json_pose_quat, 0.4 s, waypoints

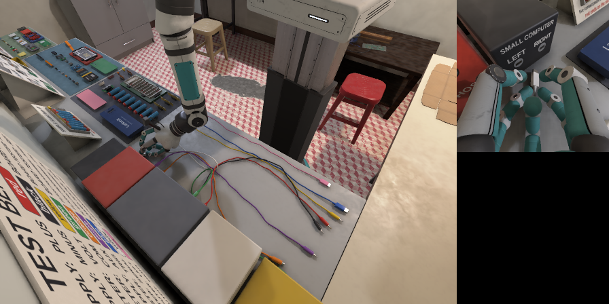R 608 -182 32, 68 -45 -57, -71 -22 -67, 28, tips 0 -29 146, 28 -9 147, 9 13 146, 12 -17 93, -8 -2 147. Base. Camera 717 393 669, -40 -44 -80, -72 70 -3
{"arm": {"position": [0.608, -0.182, 0.032], "rotation": [0.083, -0.637, 0.617, -0.454], "gripper": 0.028, "thumb": [0.000, -0.029, 0.146], "index": [0.028, -0.009, 0.147], "middle": [0.009, 0.013, 0.146], "ring": [0.012, -0.017, 0.093], "little": [-0.008, -0.002, 0.147]}, "base": [0.000, 0.000, 0.000]}

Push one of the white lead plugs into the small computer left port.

{"arm": {"position": [0.610, -0.183, 0.031], "rotation": [0.078, -0.629, 0.624, -0.457]}}
